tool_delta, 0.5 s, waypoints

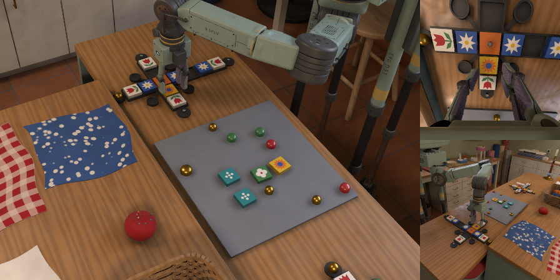R -54 1006 1162, 0 100 1, 83 0 55, 48. Camera 1054, 4 73 69, 100 -5 0

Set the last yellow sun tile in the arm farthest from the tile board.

R369533482500500433500
